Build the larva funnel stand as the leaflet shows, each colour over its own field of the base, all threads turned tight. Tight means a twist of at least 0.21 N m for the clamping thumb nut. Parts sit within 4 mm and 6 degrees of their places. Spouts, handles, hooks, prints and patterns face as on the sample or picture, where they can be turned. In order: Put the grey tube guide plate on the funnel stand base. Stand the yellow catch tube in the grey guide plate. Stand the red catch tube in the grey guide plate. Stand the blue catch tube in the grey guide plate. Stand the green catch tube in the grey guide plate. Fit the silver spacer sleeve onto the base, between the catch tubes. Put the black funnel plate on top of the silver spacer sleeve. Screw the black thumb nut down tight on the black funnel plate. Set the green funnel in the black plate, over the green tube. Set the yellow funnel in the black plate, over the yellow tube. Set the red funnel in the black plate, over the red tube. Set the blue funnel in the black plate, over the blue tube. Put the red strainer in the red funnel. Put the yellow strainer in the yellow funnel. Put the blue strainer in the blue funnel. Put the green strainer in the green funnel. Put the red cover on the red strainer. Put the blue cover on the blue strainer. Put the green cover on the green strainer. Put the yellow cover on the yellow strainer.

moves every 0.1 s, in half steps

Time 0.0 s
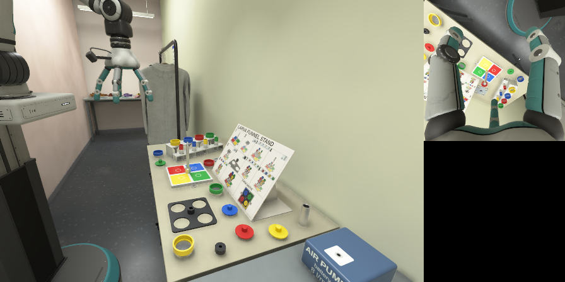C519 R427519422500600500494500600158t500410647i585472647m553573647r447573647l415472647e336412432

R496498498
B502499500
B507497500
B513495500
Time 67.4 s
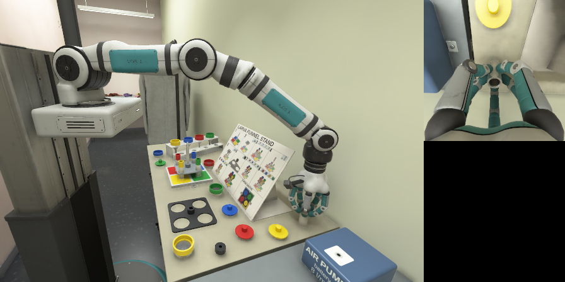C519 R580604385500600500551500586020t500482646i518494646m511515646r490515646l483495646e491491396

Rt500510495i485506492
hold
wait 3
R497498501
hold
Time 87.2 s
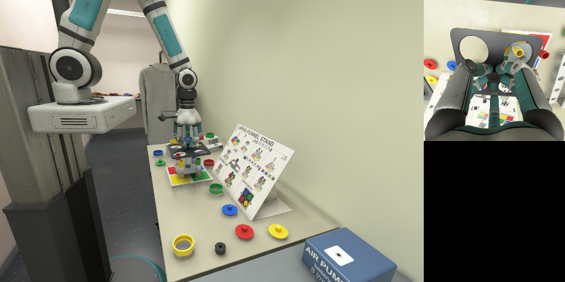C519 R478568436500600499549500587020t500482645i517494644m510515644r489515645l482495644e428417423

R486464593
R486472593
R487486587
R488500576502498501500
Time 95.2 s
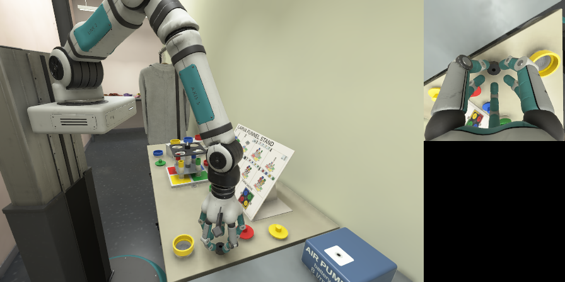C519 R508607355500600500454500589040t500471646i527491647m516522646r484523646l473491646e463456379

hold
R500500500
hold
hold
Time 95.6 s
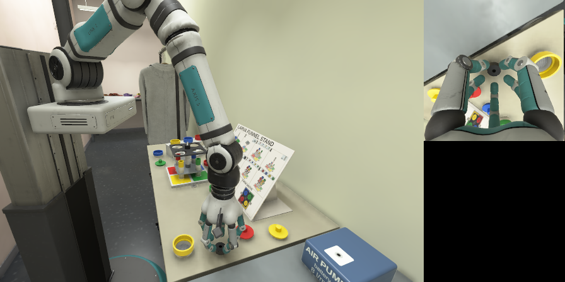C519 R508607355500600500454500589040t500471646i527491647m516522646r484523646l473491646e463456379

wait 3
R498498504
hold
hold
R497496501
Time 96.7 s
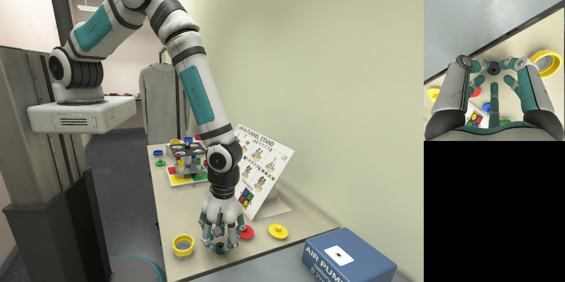C519 R508608356500600500454500589040t500471646i527491647m516522646r484523646l473491646e463456379

R498510499
R498516499t500501500i498500500m500499500r500499500l501500500
R497520501t500504500i497501500m498497500r502497500l504501500
R499520502t500503499i495502498m497496498r503496498l505501498
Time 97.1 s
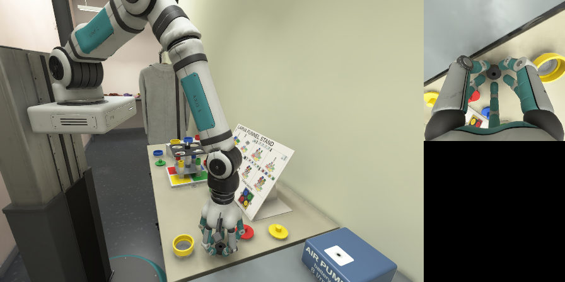C519 R508612356500600500454500589036t500474646i525492647m515521646r484521646l475492646e465459378

R499512502t500500501i499500500m500500501r500500501l501500500
R497506501t500499500m500501500r499501500
Rt500504498i494502498m497495498r503496498l505502498
Rt500501500i500500501m500499500r501500500l500500501
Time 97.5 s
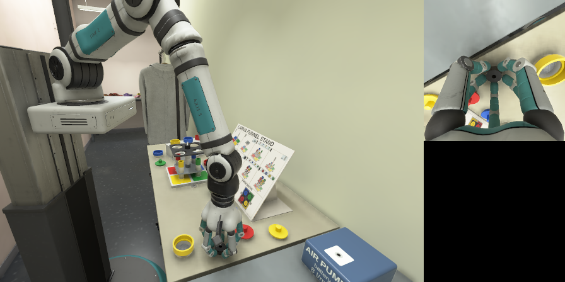C519 R508613356500600500454500589031t500476645i521493645m513518645r486519645l478493645e465461378

Rt500501500i499501500m499499500r501499500l501501500
Rt500504499i494502497m497496498r503496498l505502498
Rt500510496i486505493m492489494r508489494l514504493
Rt500499501i502499501m501501501r499501501l498499501
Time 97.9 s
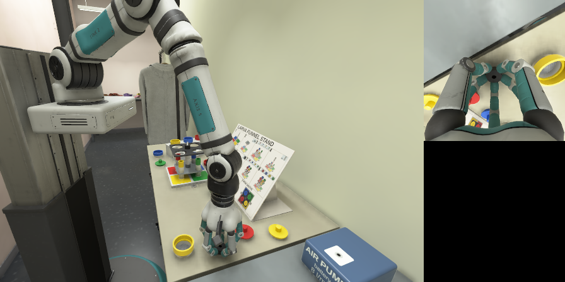C519 R508613356500600500454500589025t500479645i519494645m512516645r488517644l480493645e465461378

Rt500499501i499500500m500500501r499500501l501501500
Rt500504498i492503496m496494497r504495497l508503496
Rt500510495i485505492m491488492r508488493l515505492
Rt500510495i485505492m491488492r509488493l516505492
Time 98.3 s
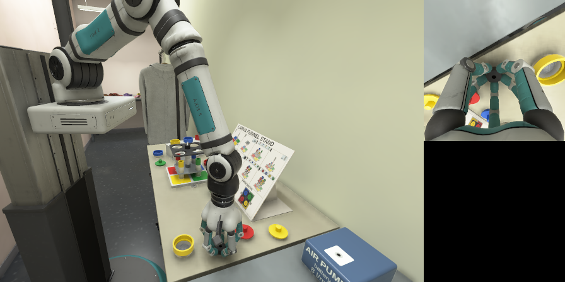C519 R508613356500600500454500589025t500479645i519494645m512516645r488517645l480493645e465461378

Rr508489493l515505492
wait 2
R499496502
R499490502t500508496
R497476507500498500500
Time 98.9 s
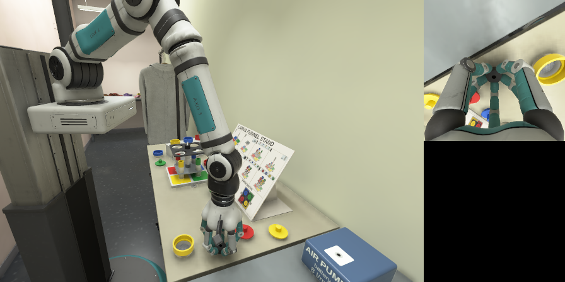C519 R509612356500600500454500589025t500479645i519494645m512516645r488517645l480493645e465460378

R492464516500494500500
R487452531500488500500
R483444549500482500500
R478442565500478500500
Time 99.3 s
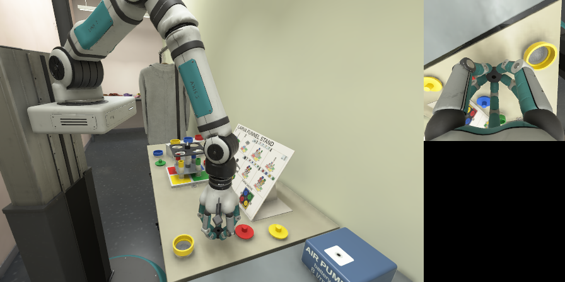C519 R506603363500600500446500584025t500479645i519494645m512516645r488517645l480493645e462451383

R474444576500472500500
R472448582502470501500
R470452585502468501500
R471456588500466500500
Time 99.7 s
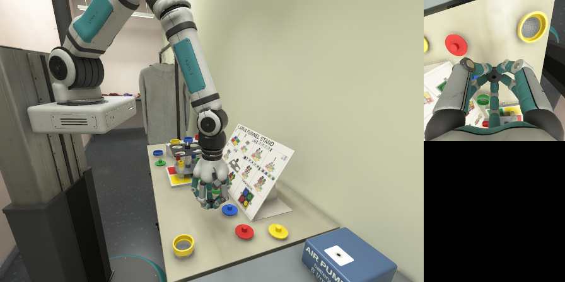C519 R501591380500600500429500570024t500479645i519494645m512516645r488517645l480493645e456438395

R471458588500466500500
R469460587502464501500
R469462587502464501500
R471462588502464501500
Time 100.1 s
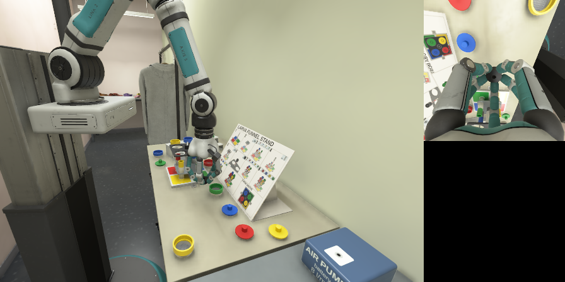C519 R494583400500600499413500549024t500479645i519494645m512516645r488517645l480493645e449429407

R470462590502462501500
R470464590502462501500m492489493r507489493l515506492
R470466590502464501500
R470466590502464501500
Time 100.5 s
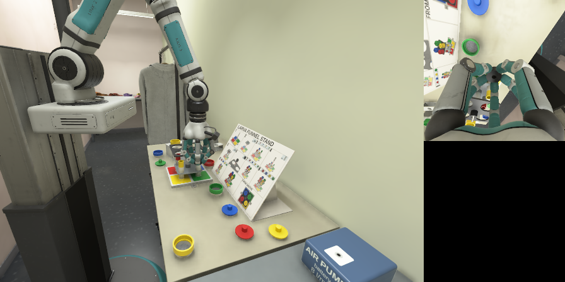C519 R488575420500600499402500522024t500479645i519494645m512516645r488517644l480493645e440422418

R468466589502464501500
R468468589502466501500
R470470590502468501500
R470472590502468501500
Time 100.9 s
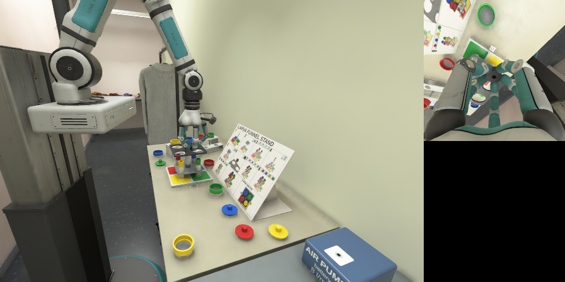C519 R481568441500600499400500495024t500479645i519494645m512516645r488517644l480493645e431418426

R470476590502470501500
R471484584502474501500
R475490575503478499500
R482500556503484499500
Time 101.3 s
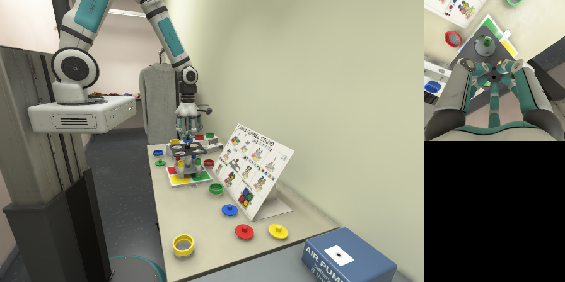C519 R475565459500600499403500475024t500479645i519494645m512516645r488517644l480493645e425417432

R488506539502490501500
R493508519
R497506505
R498504499
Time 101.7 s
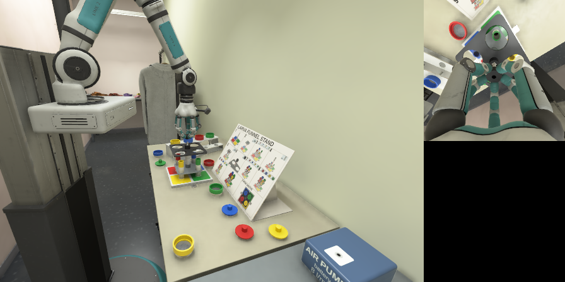C519 R473566465500600500404500470024t500479645i519494645m512516645r488517644l480493645e426418435

R498502499
hold
hold
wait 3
R498498495
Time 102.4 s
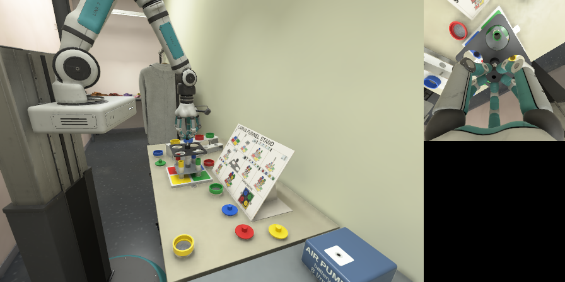C519 R473567465500600500404500471024t500479645i519494645m512516645r488517644l480493645e427418436

hold
hold
hold
R497500496
R497506496i486505492m492490493r506488493l515507491
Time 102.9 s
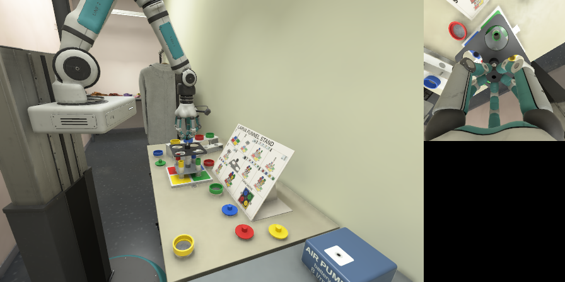C519 R473567465500600500404500471024t500479645i519494645m512516645r488517644l480493645e427418436

R497510496
R499510497
R499508497
R499508497
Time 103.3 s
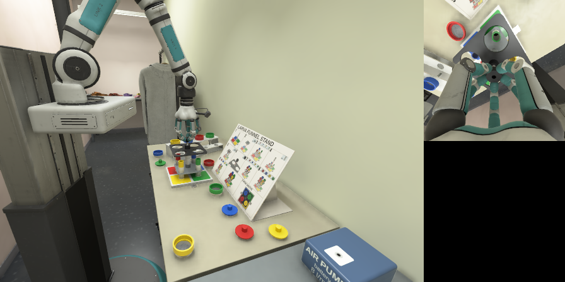C519 R473570465500600500404500471024t500479645i519494645m512516645r488516644l480494645e429419437

R499508497
R497508496
R497510496
R499510497
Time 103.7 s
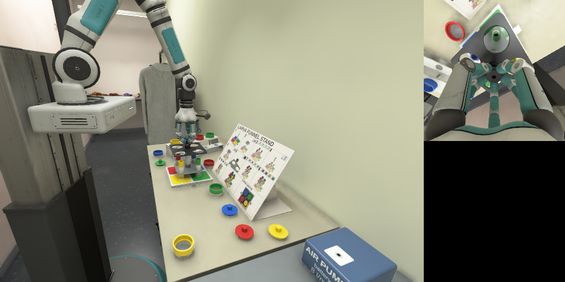C519 R473572465500600500404500471024t500479645i519494645m511516645r488516644l480494645e430420438

R499508497
R499506497
R499498497
hold
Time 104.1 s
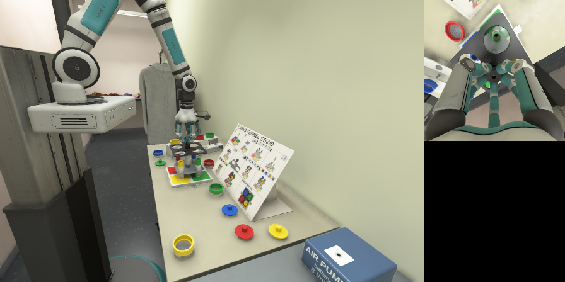C519 R473573465500600500404500471024t500479645i518494645m511516644r487517644l480494645e431421438

hold
hold
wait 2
R499498497500512500500t500510495i483505490m491487492r510486491l519508489
R499498497500528500500t500515492i477507485m488482487r513481486l524510484
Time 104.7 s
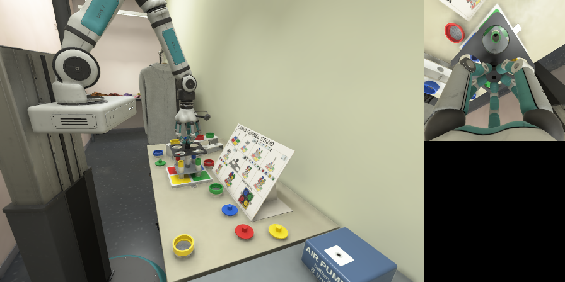C519 R473572465500600500403500477024t500480645i518494644m511516644r488517644l480494645e431421438

R499498497500554500500i476507484m487481486r514480485l525510483
R499498497500578500500m486481486
R497498496498592499500r513479485l525509483
R499498497498600499500
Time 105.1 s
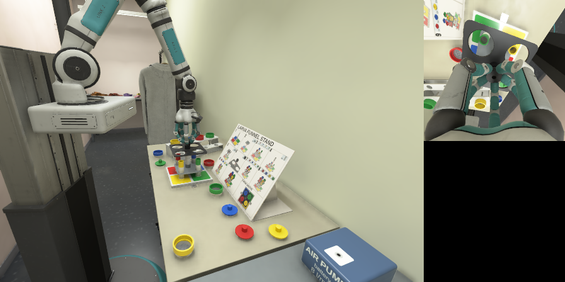C519 R473573465500600500407500536024t500480645i518494644m512516644r488517644l480494645e431421438

R499498497500604500500
R499498497501604498500
R499498497500604500500
R499498497500604500500
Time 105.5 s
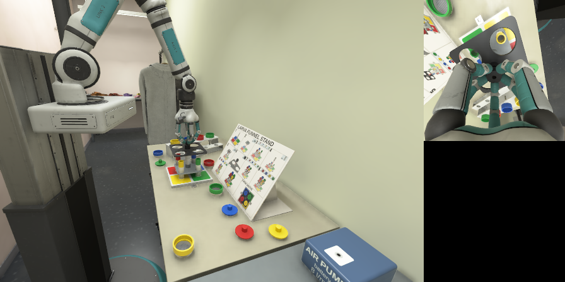C519 R473573465500600500460500592024t500480645i518494644m512516644r488517644l480494645e431421438

R500498496500604500500
R500498496500604500500
R500498496500606500500
R500498496500606500500
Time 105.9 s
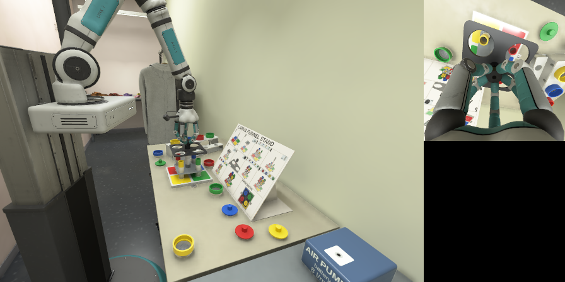C519 R473573465500600500538500592024t500480645i518494644m512516645r489517644l480495645e431421438

R500498496500604500500
R500498496500604500500
R500498496500604500500i476508484m484481485r511478485l525508483
R498498495500604500500
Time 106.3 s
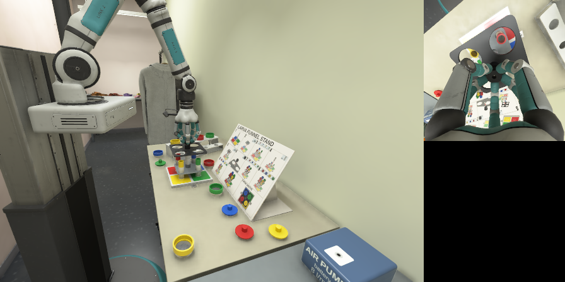C519 R473573465500600500593500538024t500480645i518494645m512516645r489517644l481494645e431421438

R498498495500604500500
R498498495500604500500
R498498495500604500500
R498498495500604500500
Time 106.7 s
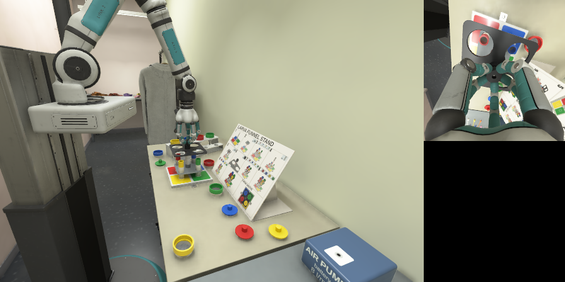C519 R473573465500600500592500461023t500480645i518494645m512515644r488516644l481494645e431421438

R498498495500606500500
R498498495500606500500
R498498495500604500500
R497498496500604500500t500515491i476509484m485483486r512480486l525510483
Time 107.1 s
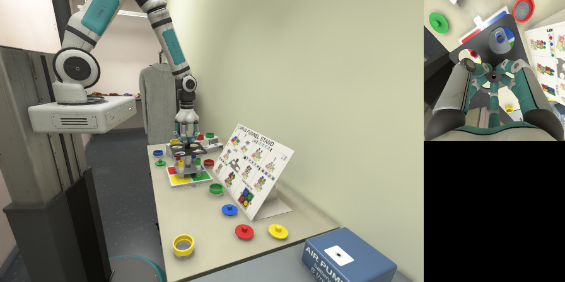C519 R474573465500600500536500407023t500480645i518494644m511515644r488516644l480493645e431421438

R497498496500604500500
R497498496500604500500
R497498496500604500500
R497498496500602500500
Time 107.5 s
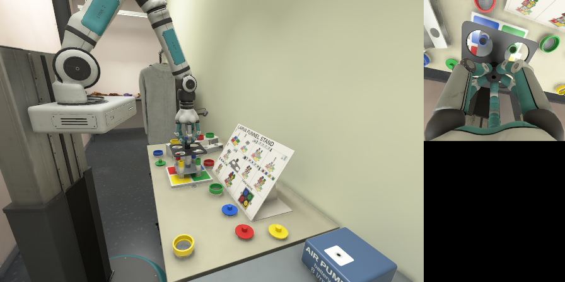C519 R473573465500600500459500409023t500480645i518494644m511516644r488516644l480493645e431421438

R497498496500584500500
R497498496500562500500
R497498496500534500500
hold
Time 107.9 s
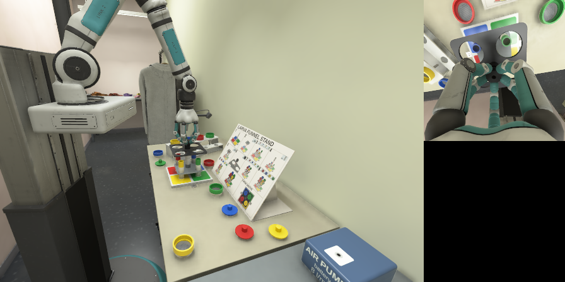C519 R473573465500600500427500431023t500480645i518494644m511516644r488516644l480493645e431421438

hold
Rt500511494i482506489m489486490r510484490l519508488
R497498496500498500500t500504498i493502497m496495497r504494497l507503497
R497498496500496500500t500499500i501500500m500501500r500501500l500500501
R499500497500492500500l500500499
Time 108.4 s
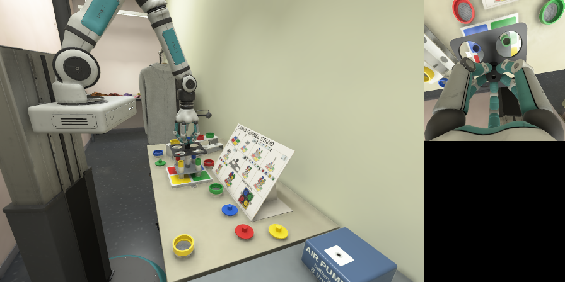C519 R473573465500600500428500430025t500479645i519494645m511516645r487516645l479493645e431421438

R499500497500484500500m500500499r500501499l500500499
R497500496501470498500t500500499i500500499m501500499l500500499
R496498498501446498500t500497500i502499500m502502500r499502500l498500500
R496498498500424500500t500497500i503499500m503503500r498503500l497500500
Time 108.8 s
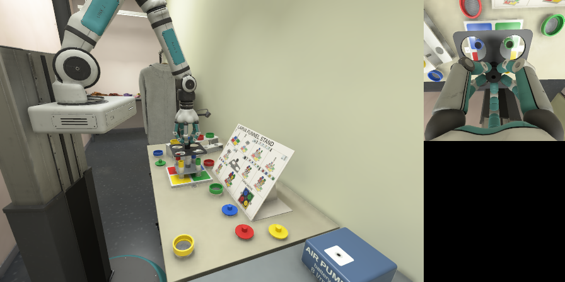C519 R473573465500600500448500415029t500476645i521493645m512518644r486518644l478492645e431421438

R499498497500408500500t500497500i503499500m501502500r499502500
R499498497500400500500t500499500l499500500
R498498499500396500500i503499501m501502501r499501501l499500501
R498498499500396500500t500498501i503499501m502503502r498502502l498499501
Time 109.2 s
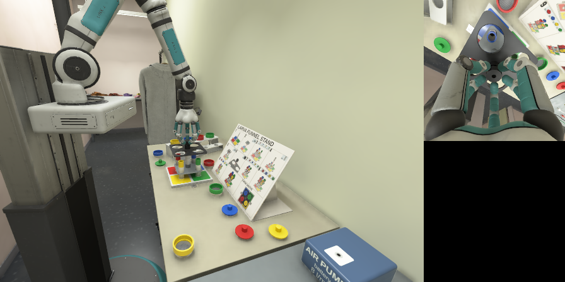C519 R473573465500600500519500402034t500474645i524493645m514520645r485520644l475492645e431421438

R499498497500396500500i503499501m503503502r498503502l498499501
R499498497500396500500t500497501
R498498499500396500500i502499501m502502501l498500501
R498498499502396501500
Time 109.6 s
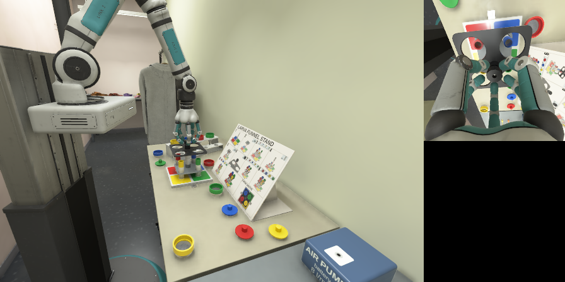C519 R473573465500600500583500445040t500471646i527492646m517523646r483523646l473491646e431421438

R499498497502396501500l499500500
R497498496500396500500
R497498496500396500500
R498498499500396500500
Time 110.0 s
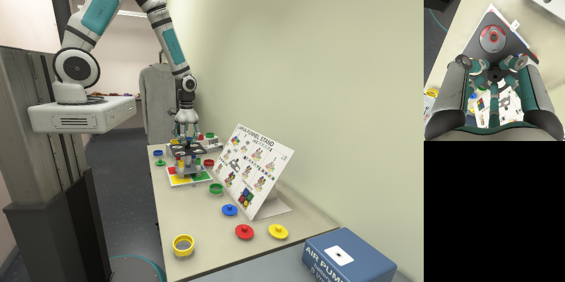C519 R473573465500600500598500521042t500471646i527491646m517524647r483523646l472491646e431421438

R498498499500396500500
R499498497500394500500
R499498497500396500500
R499498497500396500500
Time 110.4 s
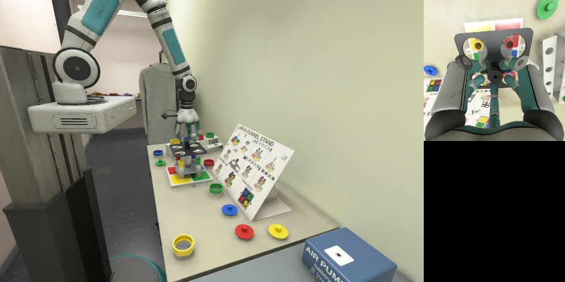C519 R473573465500600500554500584042t500471646i527491646m517524647r483523646l472491646e431421438

R496498498500396500500
R496498498502396501500
R499498497502396501500
R499498497501396498500
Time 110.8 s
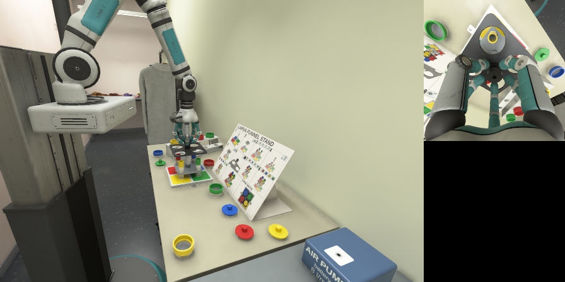C519 R473573465499600500478500597042t500471646i527491646m517524647r483523646l472491646e431421438

R497498496501396498500
R496498498500396500500
R498498499500396500500
R499498497500396500500t500501500i499500500m499498499r501499500l501500500
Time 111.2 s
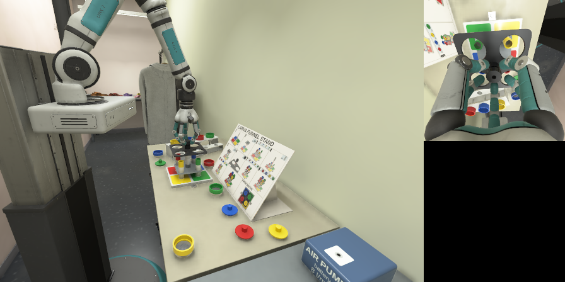C519 R473573465500600500415500552042t500471646i527491646m517524647r483523646l472491646e431421438

R499498497500396500500t500504500i496501500m497495499r503496500l504501500
R497498496500398500500m497496500
R496498498500416500500t500504500i496502500m497497500r503496500l505501500
R498498499501438498500t500504500i496502500m497497500r503496500l505502500
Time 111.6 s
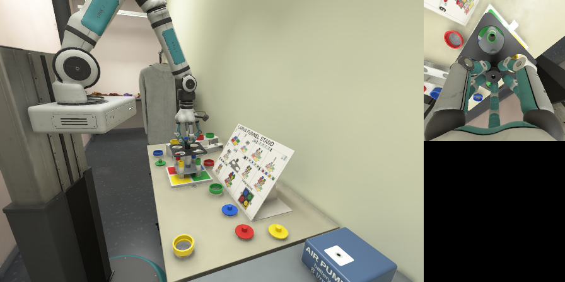C519 R473573465500600500402500482033t500475646i524492646m514520647r486519646l476492647e431421438

R499498497501466498500t500504500i496502500m497496500r503496500l505502500
Rt500504500i495501500r503496500l505502500
Rt500500501i495501500m497496500r500500499l500500499
Rt500501500i499500500m499499500r502498499l503501499
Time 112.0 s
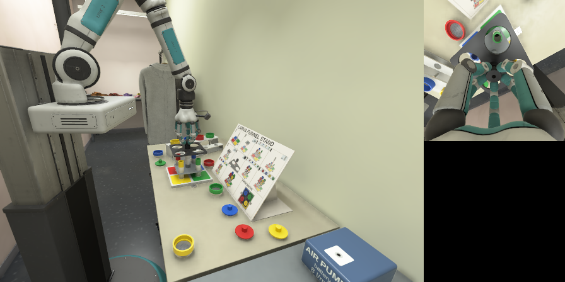C519 R473572465500600500405500467027t500477647i520494647m512517647r487518647l478492647e431421438

R499500497500502500500t500509496i489504494m493490494r509489493l514505493
R498500499500512500500t500515492i481506488m488483488r514481488l523508488
R498498499500528500500t500517490i478507485m486480485r516479484l525509484
R499498497500554500500t500514492i481506488m487483487r513481487l522507487
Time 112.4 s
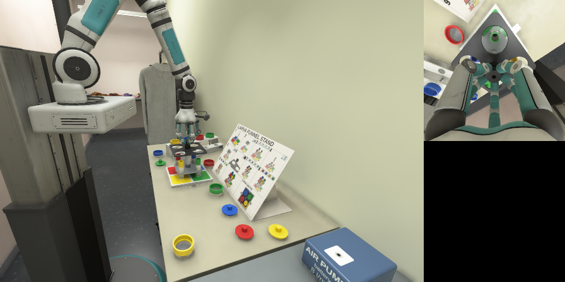C519 R473573465500600500402500483024t500480646i518494646m512515646r489517646l480494647e431421438

R499498497500578500500i481507488l522506487
R499498497500594500500t500514492i480507488m486483487r512480487l523506487
R499498497500600500500t500517490i478508485m484481484r514478484l526506484
R499498497500604500500t500518489i475509483m483479482r516475482l528507482
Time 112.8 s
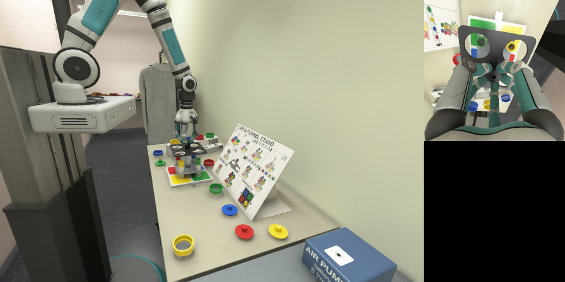C519 R473573465500600500414500552023t500480646i518494646m511515646r489517647l480494647e431421438

R499498497500606500500t500519489i474509482m482478481r516474481l529508481
R499498497500604500500r516474480l529508480
R499498497500604500500
R500498496500604500500
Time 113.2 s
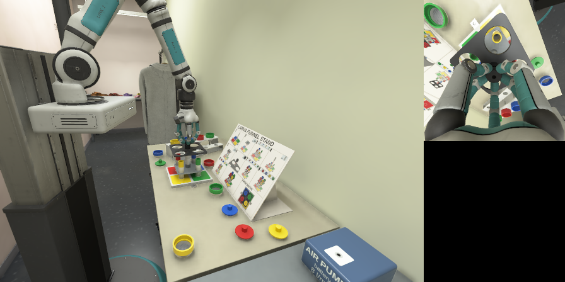C519 R473573465500600500477500597023t500480646i518494646m511515646r489516646l480494646e431421438

R500498496498604499500
R500498496498606499500
R500498496500606500500i474509482l529507481
R498498495500604500500
